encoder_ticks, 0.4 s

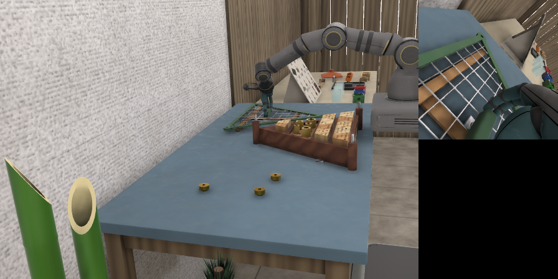R joints -3 67 -9 54 -32 62 104, 611 -122 40, 0 0 -100, 1 -100 0, 59, tips 12 4 105, 20 75 105, 5 75 105. Torso joints 582. Base. Camera 142 1722 491, 36 -89 -28, -93 -36 -8
2016,2807,1941,2665,1682,2759,3236,59,12,4,105,20,75,105,5,75,105,582,0,0,2048

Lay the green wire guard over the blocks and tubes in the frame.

1999,2666,1937,2769,1668,2757,3175,44,13,26,103,19,64,105,5,64,104,583,0,0,2048
